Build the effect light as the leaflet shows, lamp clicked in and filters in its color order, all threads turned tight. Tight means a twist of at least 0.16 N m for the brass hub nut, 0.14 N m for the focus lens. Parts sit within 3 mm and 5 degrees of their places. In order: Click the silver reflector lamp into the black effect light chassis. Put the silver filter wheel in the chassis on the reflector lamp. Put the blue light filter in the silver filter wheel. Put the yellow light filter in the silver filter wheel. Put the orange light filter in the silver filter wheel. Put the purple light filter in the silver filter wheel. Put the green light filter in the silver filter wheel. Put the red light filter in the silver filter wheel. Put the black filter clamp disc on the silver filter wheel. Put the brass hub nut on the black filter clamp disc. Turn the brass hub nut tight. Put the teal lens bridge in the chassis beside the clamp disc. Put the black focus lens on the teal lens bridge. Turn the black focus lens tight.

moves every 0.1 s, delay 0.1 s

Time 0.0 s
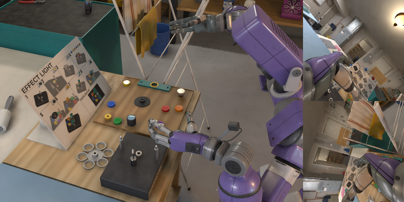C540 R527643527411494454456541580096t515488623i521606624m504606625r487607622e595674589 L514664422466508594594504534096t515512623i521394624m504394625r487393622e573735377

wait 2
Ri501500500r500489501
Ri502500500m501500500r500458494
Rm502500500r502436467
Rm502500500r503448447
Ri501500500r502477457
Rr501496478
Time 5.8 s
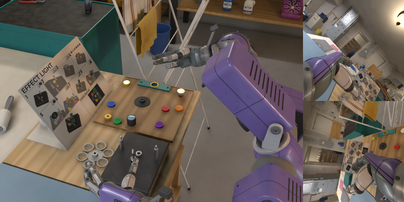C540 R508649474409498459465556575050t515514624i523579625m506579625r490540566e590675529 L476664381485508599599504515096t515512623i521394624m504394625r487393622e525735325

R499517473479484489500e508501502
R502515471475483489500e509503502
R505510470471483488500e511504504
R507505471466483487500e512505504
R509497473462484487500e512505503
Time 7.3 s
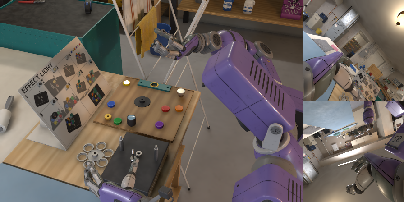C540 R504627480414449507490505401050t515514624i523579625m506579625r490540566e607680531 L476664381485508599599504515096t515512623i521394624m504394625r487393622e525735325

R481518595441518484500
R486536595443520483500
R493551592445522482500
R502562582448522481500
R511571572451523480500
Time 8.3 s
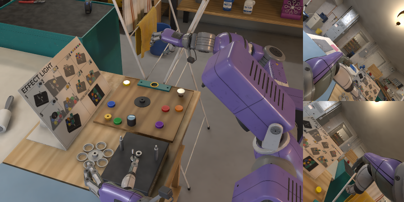C540 R510685553459578547423442528050t515514624i523579625m506579625r490540566e620685530 L476664381485508599599504515096t515512623i521394624m504394625r487393622e525735325

R535554504472516483500
R533546500475514484500
R529535497480511486500
R525528494483508488500
R520521494487507491500
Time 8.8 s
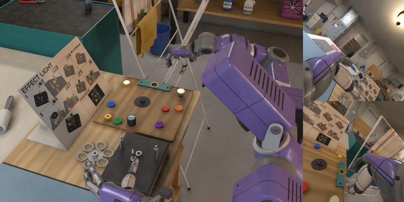C540 R528710552491599513425485564050t515514624i523579625m506579625r490540566e624686529 L476664381485508599599504515096t515512623i521394624m504394625r487393622e525735325

R515515495490505493500
R510509497494503495500
R505504498
hold
R500500500500500500500
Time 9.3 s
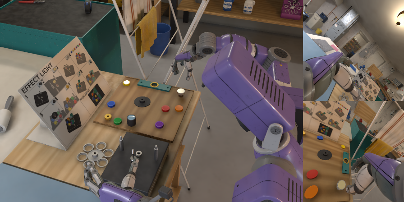C540 R535716550500600500429500570050t515514624i523579625m506579625r490540566e626686529 L476664381485508599599504515096t515512623i521394624m504394625r487393622e525735325

hold
R499500500
R499507500500498500500 L500494500
R499518500500496500500 L500484500
R500526500499495500500 L500474500
R500527500499494500500 L500467500
R500519500500496500500 L500467500
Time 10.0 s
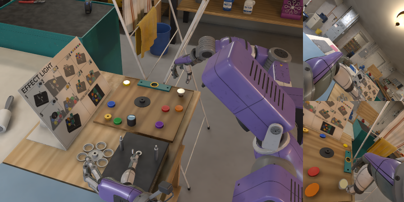C540 R534722550500600500426500567050t515514624i523579625m506579625r490540566e627686529 L476659381485508599599504515096t515512623i521394624m504394625r487393622e521729323

R500509500 L500471500
L500482500
hold
hold
L500500500
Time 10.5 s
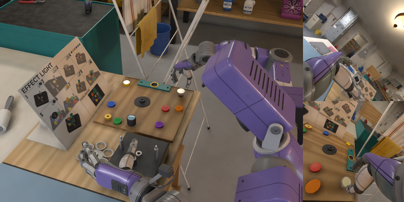C540 R534727550500600500423500564050t515514624i523579625m506579625r490540566e628686528 L476647381485509598599503515096t515512623i521394624m504394625r487393622e516718320

R500500500
R500506500500499500500
R500515500
R501520500
R501520500m500499500
R500517500t500506500i500494500m500494500
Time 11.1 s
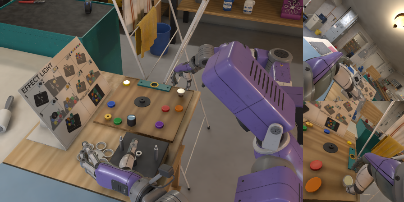C540 R534732550500600500423500563050t515514624i523579625m506579625r490540566e629687528 L476647381485508599599504515096t515512623i521394624m504394625r487393622e516718320

R500515500t500512500i500488500m500488500
R500511500i500488500m500488500
Rt500509500i500495500m500495500
Rt500501500
Rt502518495i499492498m500493497r500500498
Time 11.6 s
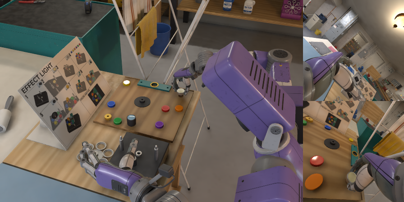C540 R534738550500600500423500563032t515522625i524570626m506568626r490540566e629687528 L476647381485508599599504515096t515512623i521394624m504394625r487393622e516718320

Rt504533488i498484495m500485493r500500497
Rt505541482i498479493m499480491
Rr500500497
Rt504541482i497477492m499479491r500500497
Rt504539483m500480492
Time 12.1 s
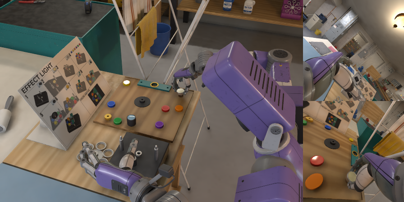C540 R534738550500600500423500563028t516525624i525569625m505568625r490540563e629687528 L476647381485508599599504515096t515512623i521394624m504394625r487393622e516718320

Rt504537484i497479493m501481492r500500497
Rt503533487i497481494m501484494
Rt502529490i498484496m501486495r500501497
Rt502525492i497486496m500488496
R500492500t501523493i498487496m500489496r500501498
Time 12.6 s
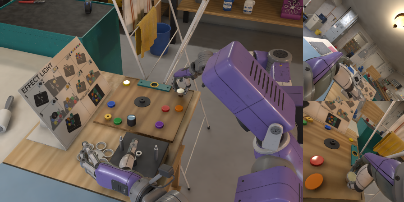C540 R534738550500600500423500563029t515524624i524569625m506568625r490541559e629687528 L476647381485508599599504515096t515512623i521394624m504394625r487393622e516718320

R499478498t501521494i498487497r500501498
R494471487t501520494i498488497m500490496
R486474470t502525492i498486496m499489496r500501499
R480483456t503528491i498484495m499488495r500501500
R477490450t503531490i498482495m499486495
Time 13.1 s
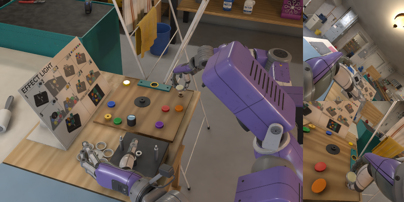C540 R532729544500600500423500563029t515524624i524570625m506567625r490542556e627687529 L476647381485508599599504515096t515512623i521394624m504394625r487393622e516718320

R476494448501500501500t504533488m500485494
R476495446i497482494e461501505
R477495447t504532488
R476494448t504531489i497482495m499486495
R476495446
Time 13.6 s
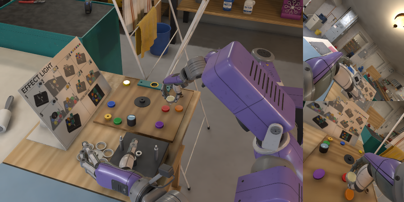C540 R520725518499600501423498564028t514524624i524569625m506567625r490543556e609688531 L476647381485508598599504515096t515512623i521394624m504394625r487393622e516718320

R476495446t504530490i498483495m500487495
R476495447t504529490i498484495e445497489
R476495447t504527491m500488495e444495484
R476495447500500501500t503526492i497485496m500489496e444497479
R476496446e444496473
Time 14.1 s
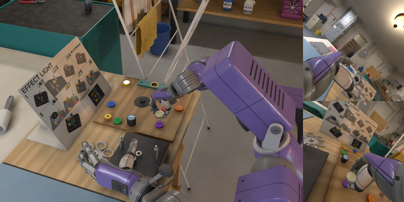C540 R508722491499600501423499564029t515524624i524569625m506567625r490543556e581688527 L476647381485508598599503515096t515512623i521394624m504394625r487393622e516718320

R476495447t503525492i498486496e448488470
R476494446e452476466
R477496447501499500500m499490496e456472462
R477495448e461471460 Le500500499
R480501456500500501500e469482464
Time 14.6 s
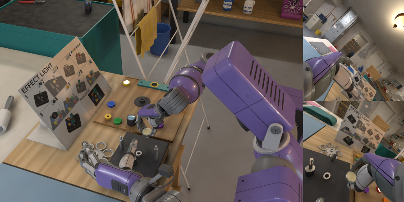C540 R495720464498600502423498563029t515524624i524569625m506567625r490543556e555680511 L476647381485508598599503515096t515512623i521394624m504394625r487393622e516718320

R487512471
R493514485t503526492i498484496m500489496
R498508495
hold
hold
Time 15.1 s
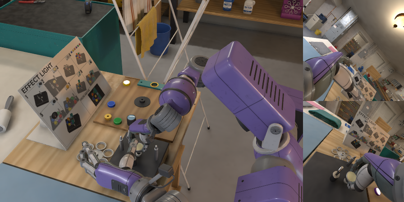C540 R489723450498600502423497564029t515524624i524569626m506567625r490543556e545677500 L476647381485508599599504515096t515512623i521394624m504394625r487393622e516718320

hold
R500502501499500501500t503525492i498485495m500490496
R500505502499500502500
R500508502t503524493i498486496
R500509501t503525492i497485496
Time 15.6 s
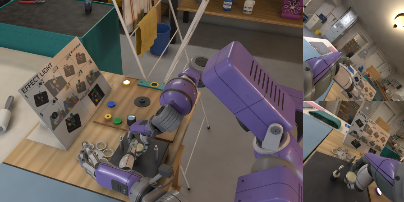C540 R489725450496600501423496563029t515524624i524569625m506567625r490543556e546678501 L476647381485508599599504515096t515512623i521394624m504394625r487393622e516718320

Rt503527491i497484496m500489496
hold
Rt503529490i498483495m500488495
hold
R500502500t503528491
R500504500
R500508500
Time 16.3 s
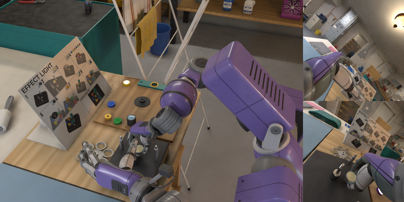C540 R489726451496600501423496564029t516524624i524569625m506567625r490543556e546679501 L476647381485508599599504515096t515512623i521394624m504394625r487393622e516718320

R500511500
R500513500
R500513501t503529490
R500511500t503531489m499486494
R500508500t503532488i498483495m499485494
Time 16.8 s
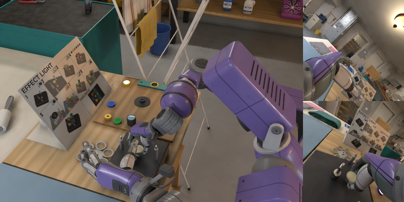C540 R489727451494600501423495564029t515524624i524569625m506566625r490543556e546680502 L476647381485508599599504515096t515512623i521394624m504394625r487393622e516718320

R500504500t503534487i498481494m499484493
R500500500t504535486
R500497500
R500497500t503534487
R500497500t503533488i497482495m500485494
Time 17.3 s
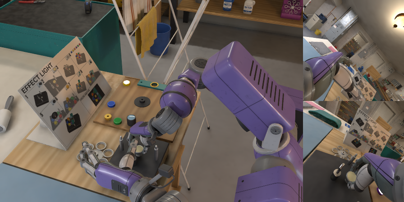C540 R489727451496600501423497564028t515525624i524569625m505566625r490543556e546680501 L476647381485508599599503515096t515512623i521394624m504394625r487393622e516718320

Rt503531489i497483495
Rt503530490i498484496m500486495
Rt502522494i499488497m500490496
R500498500t500508498i500496499m500496498
R500499500t500499500i499500500m500501500
Ri499501500
R500498500t500499500i500502500m500502500
R500497500t500499500i500502500m500502500
R500496500t500495500i500505500m500506500r500499502
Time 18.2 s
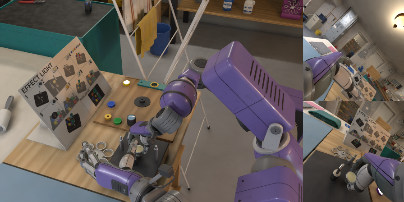C540 R489726451496600501423496564033t515522624i524571626m506568625r490543556e546680501 L476647381485508599599504515096t515512623i521394624m504394625r487393622e516718320

R501489500t500491500i500508500m500509500r500499505e501492500
R501480500t500494500i500505500r500497506e501487499
R500469500r500498506e503478498
R500462500r500499505e505468496
R500464500t500501500e506470497
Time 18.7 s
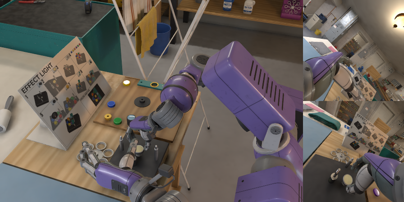C540 R489718451496600501423496564048t515515624i524578626m506578625r490540562e546674501 L476647381485508599599504515096t515512623i521394624m504394625r487393622e516718320

R500472500r500500502e504481497
R500485500e502492499
Rr500500501
hold
hold
